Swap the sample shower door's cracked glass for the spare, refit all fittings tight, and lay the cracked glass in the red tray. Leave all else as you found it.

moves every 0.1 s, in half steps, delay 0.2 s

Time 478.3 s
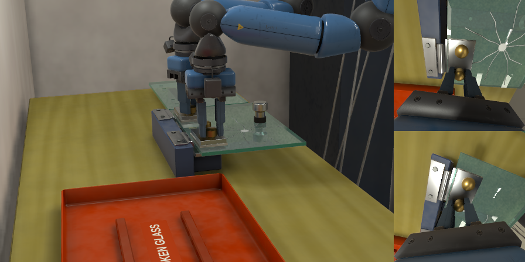C517 R495595595500600500566500575025e561540641 L506595549500600500597500523025e587541548

R503498500500392500500 L502498501500392500500
R503498500500400500510 L502498501500400500510
R503498500500438500508 L502498501500438500508
R503500500500478500500
hold
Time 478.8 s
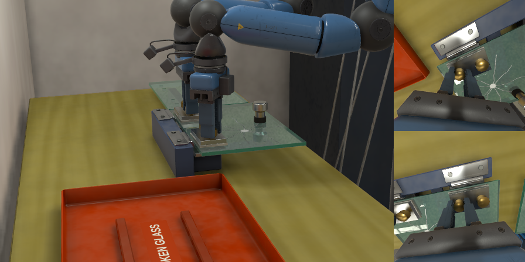C517 R495595595500600500471500596025e561540641 L507595549500600500532500595025e587541548

R502498501499508502500 L500498500500508500500
R500498500499548502500 L500500500500546500500
R500500500500588500500 L500500500500588500500
R500500500500604500500 L500500500500606500500
R500500500500608500500 L500500500500608500500
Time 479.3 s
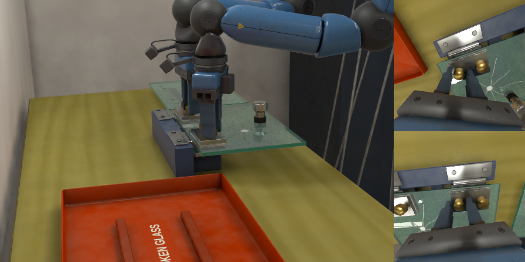C517 R496594595500600500477500597033e562540641 L507594549500600500537500593033e586541548

R500500500500608500500 L501500498500608500500
R500498500500608500500 L501498498500608500500
R500498500500608500500 L500498500500608500500
R500500500500608500500 L500500500500608500500
R500500500500608500500 L500500500500608500500
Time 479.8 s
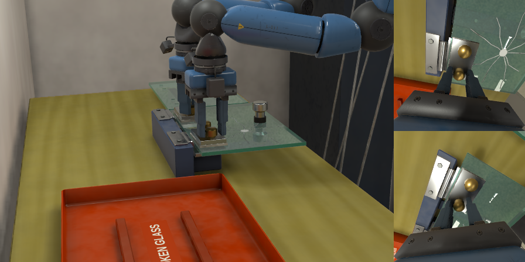C517 R496594595500600500571500570033e561540641 L507594549500600500599500515033e587541548

R500500500500608500500 L500500500500608500500
R500498500500608500500 L500500500500608500500
R500498500500610500500 L500498500500608500500
R500500500500608500500 L500498500500608500500
R502500501500608500500 L500500500500608500500
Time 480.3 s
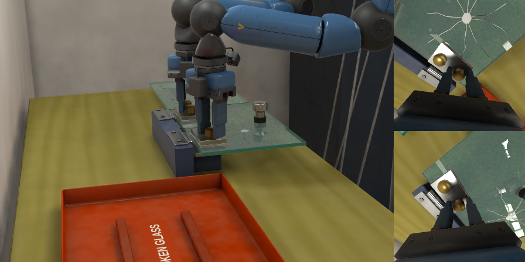C517 R496594595500600500597500474033e561540641 L507595549500600500563500422033e587541548

R502500501500608500500 L500500500500608500500
R500500500500608500500 L500500500500608500500
R500500500500608500500 L502500501499608502500
R500498500499608502500 L502498501499608502500
R500498500499608502500 L500498500500608500500
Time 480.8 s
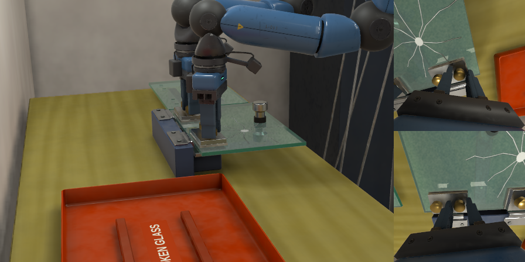C517 R496595595500600500526500403033e561540641 L507594549500600500464500407033e586541548

R500500500500608500500 L500500500500610500500
R500500500500610500500 L500500500500610500500
R500500500500608500500 L500500500500608500500
R500500500500608500500 L500500500500608500500
R500498500500608500500 L500500500499608502500
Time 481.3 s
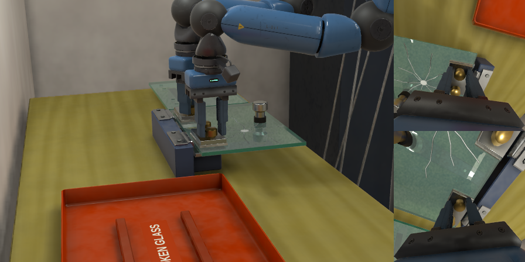C517 R496594595500600500429500430033e561540641 L507594549500600500401500485033e586541548

R502498501500608500500 L500498500499608502500
R502500501500608500500 L502498501500608500500
R501500498500608500500 L502498501500608500500
R501500498499600502480 L500500500500600500480
R500500500499562502500 L500500500500562500500
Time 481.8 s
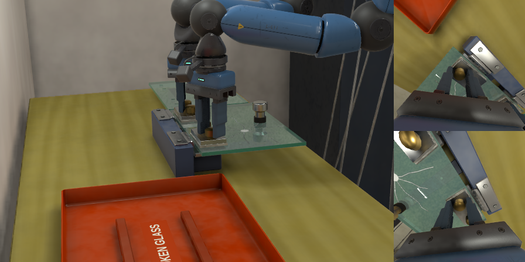C517 R496594595500600500403500526033e561540641 L507594549500600500437500577033e586541548

R500500500500522500500 L500500500500522500500
hold
hold
hold
hold
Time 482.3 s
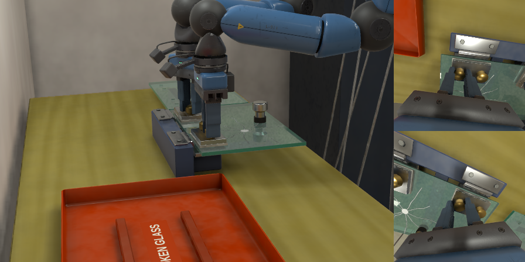C517 R496595595500600500427500568025e561540641 L507594549500600500481500598025e586541548

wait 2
R502498501500454500500 L500500500500452500500
R502498501500406500500 L500500500500406500500
R503498500500392500500 L500500500500394500500
R503498500500392500500 L500500500500392500500
R503498500500390500500 L500500500500392500500
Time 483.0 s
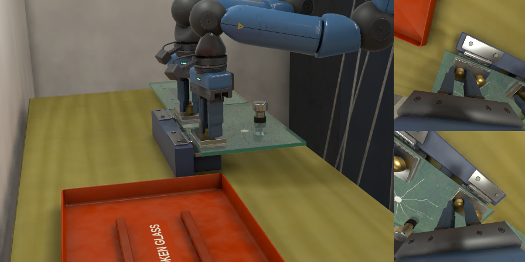C517 R496595595500600500408500539025e561540641 L507594549500600500448500585025e586541548

R503498500500390500500 L500500500500392500500
R503498500500390500500 L501500498500392500500
R503498500500390500500 L501500498500392500500
R503498500500390500500 L501500498500390500500
R503498500500392500500 L501500498500390500500
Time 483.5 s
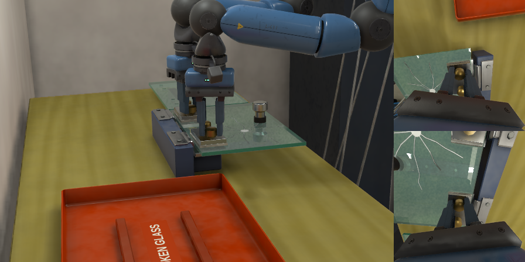C517 R495594595500600500420500440025e561540641 L506594549500600500400500498025e586541548

R503498500500392500500 L503500500500392500500
R503498500500390500500 L503500500500392500500
R503498500500390500500 L503500500500392500500
R503498500500390500500 L503500500500392500500
R504498501500390500500 L503500500500390500500
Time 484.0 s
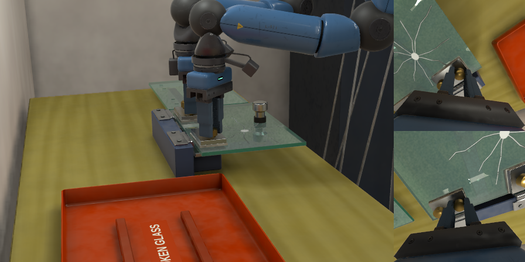C517 R495594595500600500512500401025e561540641 L506594549500600500452500412025e586541548

R503498503500392500500 L503500500500390500500
R502498501500392500500 L503500500500392500500
R502498501500392500500 L503500500500392500500
R502498501500392500500 L502500501500392500500
R502498501500392500500 L502500501500392500500
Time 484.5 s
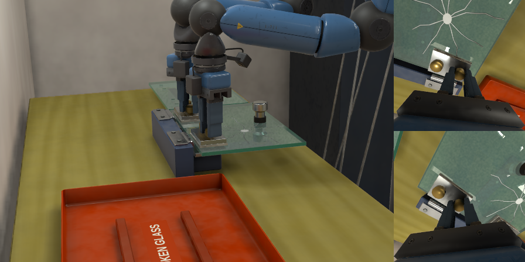C517 R495594595500600500592500461025e561540641 L506594549500600500552500414025e586541548

R502498501500392500500 L502500501500392500500
R502498501500390500500 L502500501500392500500
R502498501500390500500 L502500501500392500500
R502498501500392500500 L502500501500392500500
R502498501500392500500 L502500501500392500500
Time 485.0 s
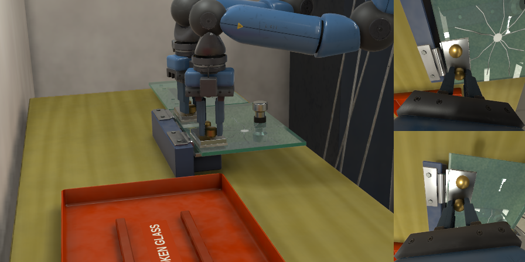C517 R496594595500600500580500560025e561540641 L506594549500600500600500502025e586541548

R502498501500392500500 L502500501500390500500
R502498501500392500500 L502500501500390500500
R502498501500400500510 L502500501500400500510
R502498501500438500508 L502500501500438500508
R502498501500478500500 L500500500500478500500
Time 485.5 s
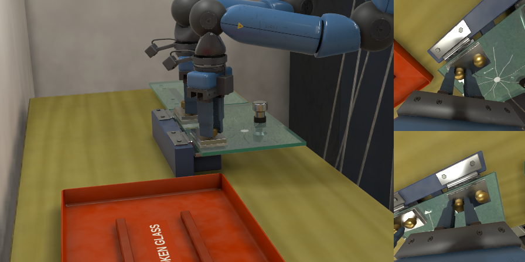C517 R496594595500600500489500599025e561540641 L507594549500600500549500587025e586541548

hold
R500500500
hold
R500500500500508500500 L500498500500508500500
R500500500500548500500 L500498500500548500500
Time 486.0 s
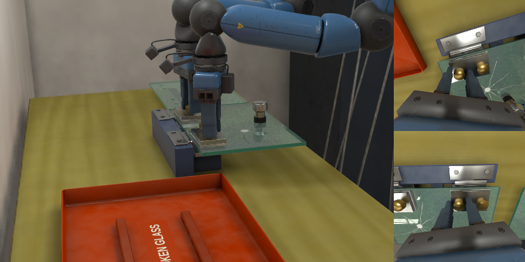C517 R496594595500600500461500592033e561540641 L507594549500600500522500597033e586541548

R500500500500588500500 L500500500500588500500
R500498500500604500500 L500500500500604500500
R500498500500608500500 L500498500500608500500
R500500500500608500500 L500498500500608500500
R500500500500608500500 L500500500500608500500
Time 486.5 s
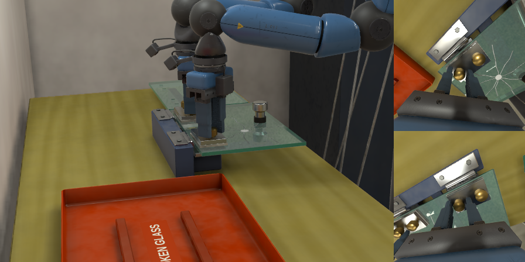C517 R496594595500600500516500599033e561540641 L507594549500600500571500571033e586541548

R500500500500608500500 L502500501500608500500
R501500498500610500500 L502500501500610500500
R501500498500610500500 L500500500500610500500
R500498500500608500500 L500500500500608500500
R500498500500608500500 L500500500500608500500
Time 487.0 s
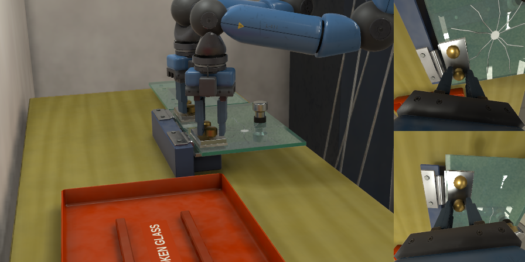C517 R496594595500600500594500535033e561540641 L507594549500600500596500474033e587541548

R500500500500608500500 L500500500500608500500
R502500501500608500500 L500498500500608500500
R502500501500608500500 L500498500500608500500
R500500500500608500500 L500500500500608500500
R500500500500608500500 L500500500498608499500
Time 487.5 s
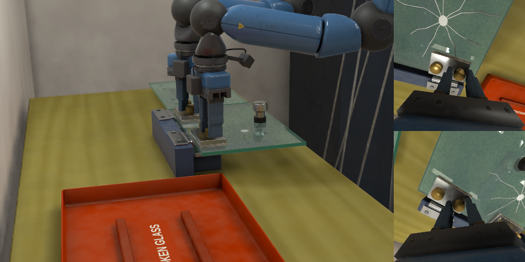C517 R496594595500600500577500437033e561540641 L507594549500600500526500403033e587541548

R500498500500608500500 L500500500498608499500
R500498500500608500500 L500500500500608500500
R500500500500608500500 L500498500500608500500
R500500500500608500500 L502498501500608500500
R500500500500610500500 L502500501500610500500
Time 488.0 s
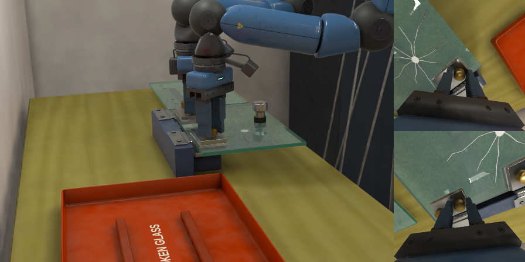C517 R496594595500600500484500401033e561540641 L507594549500600500430500429033e586541548

R500500500500610500500 L500500500500610500500
R500498500500608500500 L500500500500608500500
R500498500500608500500 L500500500500608500500
R500500500499608502500 L500500500500608500500
R500500500499608502500 L500498500500608500500
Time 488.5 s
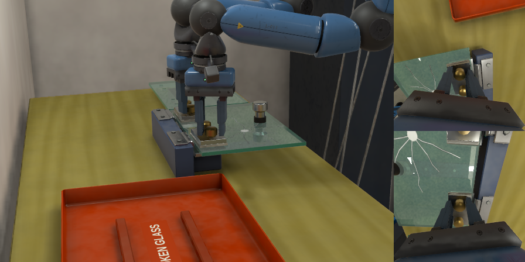C517 R496594595500600500406500465033e561540640 L507594549500600500403500526033e586541548

R502500501500608500500 L500498500500608500500
R502500501500600500480 L500500500500600500480
R501500498500562500500 L500500500500562500500
R501500498500522500500 L500500500500522500500
hold
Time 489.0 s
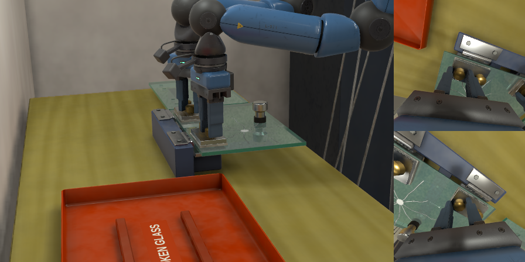C517 R496594595500600500421500561033e561540641 L507594549500600500471500596033e586541548

hold
hold
hold
R502498501500452500500 L500498500502452501500
R502498501500406500500 L500498500502406501500
R503498500500392500500 L500498500500394500500
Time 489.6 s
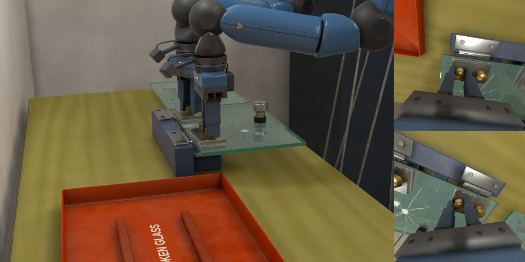C517 R496594595500600500424500565025e561540641 L507594549500600500475500597025e586541548

R503498500500390500500 L500498500500392500500
R503498500500390500500 L500498500500390500500
R503498500500392500500 L500498500500392500500
R503498500500392500500 L500498500500392500500
R503498500500392500500 L500498500500392500500
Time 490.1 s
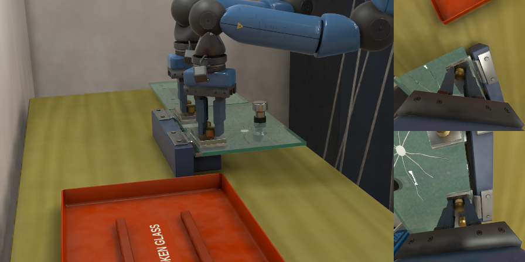C517 R495594595500600500405500467025e561540641 L507594549500600500404500529025e586541548

R503498500500392500500 L503498500500392500500
R503498500500390500500 L503498500500392500500
R503498500500390500500 L503498500500390500500
R503498500500392500500 L503498500500390500500
R503498500500392500500 L503498500500392500500
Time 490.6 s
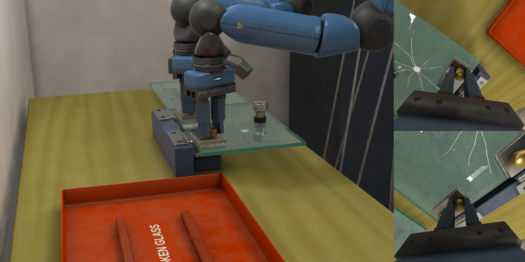C517 R495594595500600500481500402025e561540641 L506594549500600500427500432025e586541548

R503498500500392500500 L503498500500392500500
R503498500500392500500 L503498500500392500500
R503498503500390500500 L502498501500392500500
R503498503500392500500 L502498501500392500500
R502498501500392500500 L502498501500392500500
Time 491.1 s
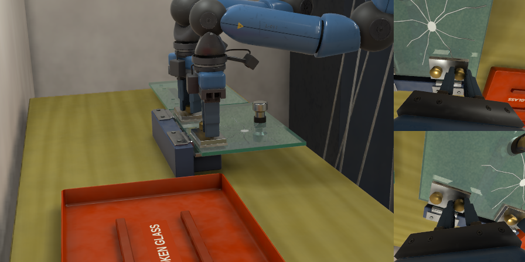C517 R495594595500600500575500434025e561540641 L506594549500600500523500403025e586541548

R502498501500392500500 L503498500500392500500
R502498501500392500500 L502498501500392500500
R502498501500390500500 L502498501500390500500
R502498501500392500500 L502498501500390500500
R502498501500392500500 L502498501500392500500
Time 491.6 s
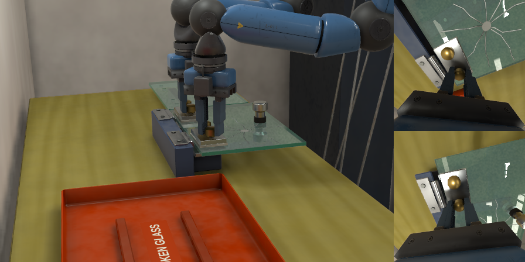C517 R496594595500600500595500532025e561540641 L506594549500600500596500471025e586541548

R502498501500392500500 L502498501500392500500
R502498501500392500500 L502498501500392500500
R502498501500390500500 L502498501500392500500
R502498501500392500500 L502498501500392500500
R502498501500400500510 L502498501500398500510
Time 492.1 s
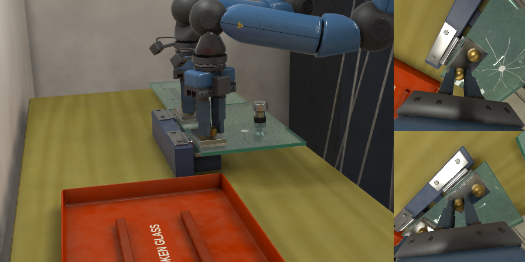C517 R496594595500600500520500598025e561540641 L507594549500600500573500568025e586541548

R502498501500438500508 L502498501500438500508
R502498501500478500500 L502498501500478500500
hold
hold
R500500500 L500500500
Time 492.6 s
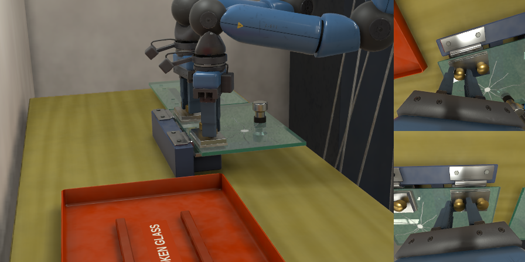C517 R496594595500600500461500592033e562540641 L507594549500600500522500598034e586541548

R500500500500508500500 L500500500500508500500
R500500500500546500500 L498500499500548500500
R500500500500588500500 L500500500500588500500
R500500500500606500500 L500500500500604500500
R500500500500608500500 L500500500500608500500
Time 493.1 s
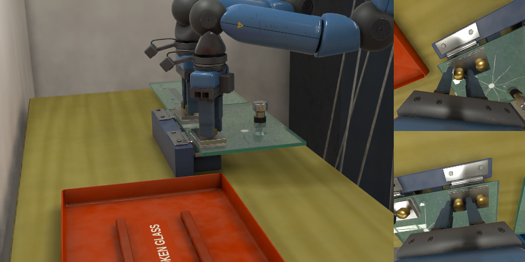C517 R496594595500600500496500600033e562540641 L507594549500600500555500584033e586541548

R501498498500608500500 L500498500500610500500
R501498498500608500500 L500498500500610500500
R500500500500608500500 L500500500500608500500
R500500500500608500500 L500500500500608500500
R500500500500610500500 L502500501500608500500
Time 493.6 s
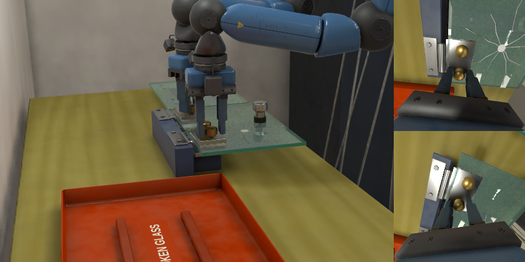C517 R496594595500600500578500563033e561540641 L507594549500600500600500505033e586541548

R500498500500608500500 L502500501500608500500
R500498500500608500500 L500500500500608500500
R500500500500608500500 L500498500500608500500
R500500500500608500500 L500498500500608500500
R500500500500608500500 L500500500498608499500
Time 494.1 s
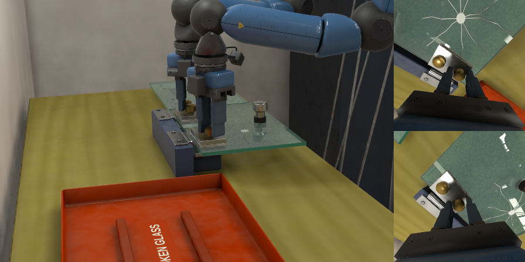C517 R496594595500600500593500464033e561540641 L507594549500600500554500416033e587541548

R500500500500608500500 L500500500498608499500
R500500500500608500500 L500500500500608500500
R500498500500608500500 L501500498500608500500
R502498501500608500500 L501498498500608500500
R502498501499610502500 L500498500500610500500
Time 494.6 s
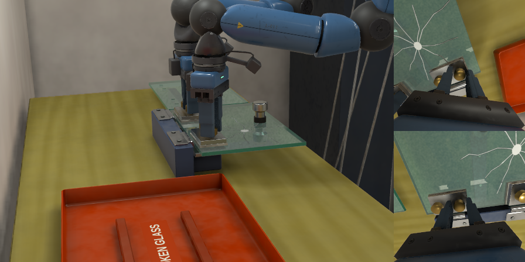C517 R496594595500600500516500401033e561540641 L507594549500600500455500411033e586541548

R500500500500610500500 L500500500500610500500
R500500500500608500500 L502500501500608500500
R500500500500608500500 L500500500500608500500
R500500500500608500500 L500500500500608500500
R500500500500608500500 L500498500500608500500
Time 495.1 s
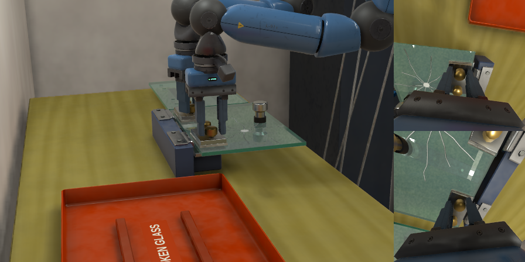C517 R496594595500600500422500437033e561540641 L507594549500600500400500494033e586541548

R500500500500608500500 L500498500500608500500
R503500500500608500500 L500500500500608500500
R500498500500608500500 L502500501500608500500
R500498500500600500480 L502498501500600500480
R500500500500562500500 L500500500500562500500
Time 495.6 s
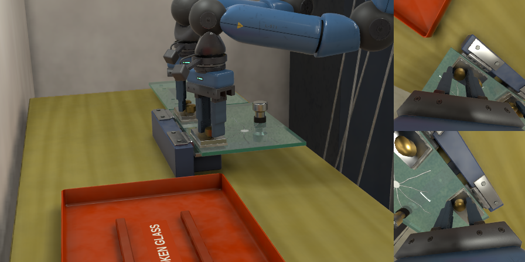C517 R496594595500600500407500536033e561540641 L507594549500600500445500584033e586541548

R502500501500522500500 L500500500500522500500
hold
hold
hold
hold
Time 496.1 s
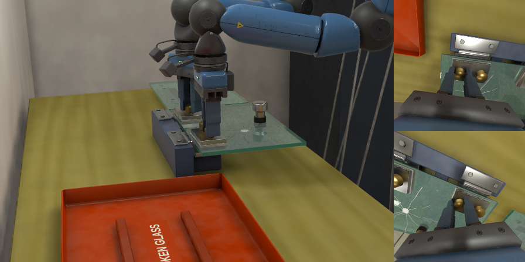C517 R496594595500600500427500569025e561540641 L507594549500600500481500598025e586541548

hold
R501500498500452500500 L500500500500454500500
R501500498500406500500 L500500500500406500500
R501500498500394500500 L500500500500392500500
R501500498500392500500 L500500500500392500500
R501500498500390500500 L500500500499392502500
R501500498500390500500 L500500500499392502500
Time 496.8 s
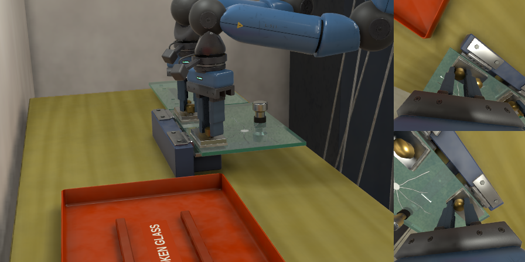C517 R496594595500600500402500519025e561540641 L507594549500600500431500572025e586541548

R503500500500392500500 L500500500500392500500
R503500500500392500500 L501500498500392500500
R503500500500390500500 L501500498500392500500
R503500500500390500500 L501500498500392500500
R503500500500390500500 L503500500500390500500
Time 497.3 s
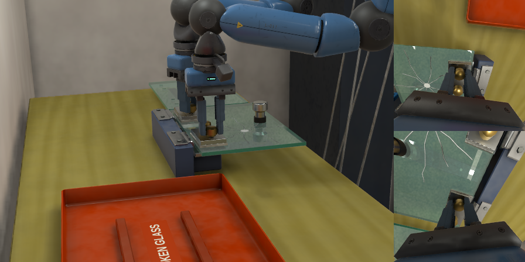C517 R495594595500600500434500425025e561540641 L506594549500600500403500477025e586541548

R504500501500390500500 L503500500500390500500
R504500501500390500500 L503500500500392500500
R504500501498392499500 L503500500500392500500
R504500501500392500500 L503500500500392500500
R504500501500390500500 L503500500500392500500
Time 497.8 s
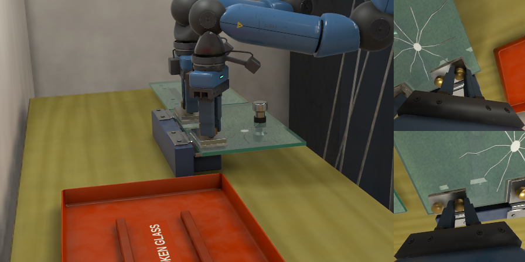C517 R495594595500600500532500405025e561540641 L506594549500600500471500404025e586541548

R503500503501390498500 L503500500500390500500
R503500503501392498500 L503500500500392500500
R503500503500392500500 L502500501500392500500
R503500503500390500500 L502500501500392500500
R503500503501390498500 L502500501500392500500
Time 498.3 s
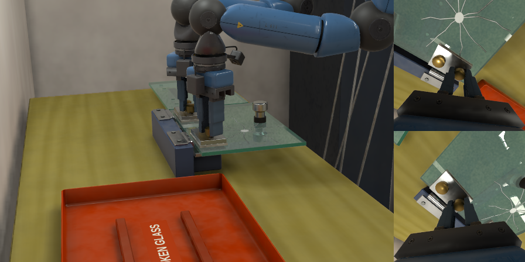C517 R495594595500600500600500490025e561540641 L506594549500600500576500434025e586541548

R502500501500392500500 L502500501500392500500
R502500501500392500500 L502500501500390500500
R502500501500392500500 L502500501500390500500
R502500501500392500500 L502500501500392500500
R502500501500390500500 L502500501500392500500
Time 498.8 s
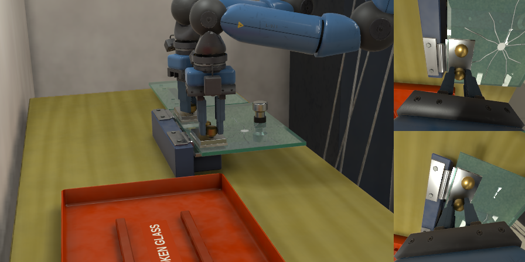C517 R496594595500600500566500575025e561540641 L507594549500600500597500523025e586541548

R502498501500390500500 L502500501500392500500
R500498500500400500510 L502500501500400500510
R500500500500438500508 L502500501500438500508
L500500500500478500500
hold
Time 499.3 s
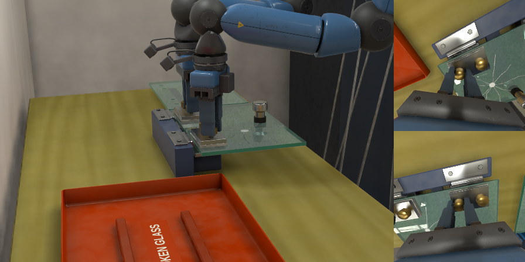C517 R496594595500600500470500595025e561540641 L507594549500600500532500595025e587541548

R500498500500508500500 L500498500500508500500
R500498500500546500500 L500498500500548500500
R500500500500588500500 L500500500500588500500
R500500500500606500500 L500500500500606500500
R500500500500608500500 L500498500500608500500
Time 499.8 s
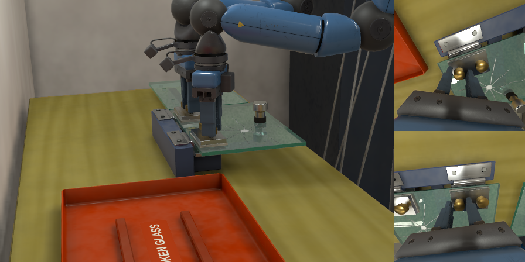C517 R496593595500600500486500599033e561540641 L507593549500600500546500589033e587541548

R500500500500608500500 L500498500500608500500
R502500501500608500500 L500500500500608500500
R502498501500608500500 L500500500500608500500
R500498500500608500500 L500500500500608500500
R500500500501608498500 L500500500500608500500
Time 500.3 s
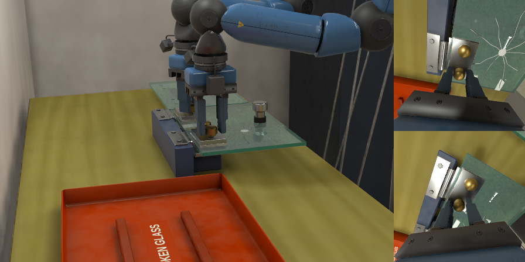C517 R496594595500600500571500570033e561540641 L507593549500600500599500516033e586541548

R500500500501608498500 L500500500500608500500
R500500500500608500500 L500500500500608500500
R500500500500608500500 L500500500500608500500
R500500500500608500500 L502498501500608500500
R500498500500608500500 L502498501500608500500
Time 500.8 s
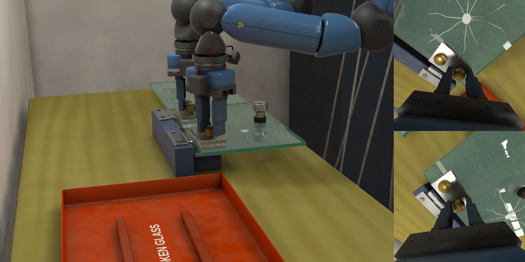C517 R496594595500600500596500473033e561540641 L507594549500600500563500422033e586541548

R500498500500608500500 L500500500500608500500
R500500500500608500500 L500500500500608500500
R500500500500608500500 L500500500500608500500
R501500498500608500500 L500500500499608502500
R501500498500608500500 L500498500499608502500
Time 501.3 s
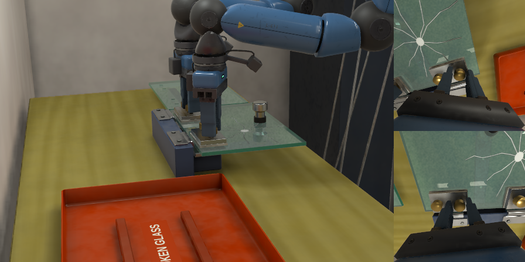C517 R496594595500600500525500403033e561540641 L507594549500600501464500407033e586541548

R502500501500608500500 L500498500498608499500
R502498501500608500500 L500500500498608499500
R500500500500608500500 L500500500500608500500
R500500500500608500500 L500500500500608500500
R500500500500608500500 L500500500500610500500
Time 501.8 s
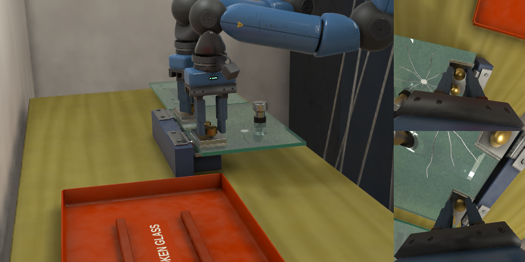C517 R496593595500600500422500437033e561540641 L507594549500600500400500494033e586541548

R500498500500608500500 L502500501500610500500
R500498500500610500500 L502498501500608500500
R500500500500608500500 L500498500500608500500
R500500500500600500480 L500500500500600500480
R500500500500562500500 L500500500500562500500
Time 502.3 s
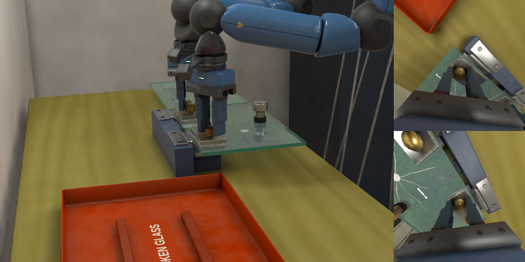C517 R496593595500600500407500536033e561540641 L507593549500600500445500584033e586541548

R500500500500522500500
hold
hold
hold
hold
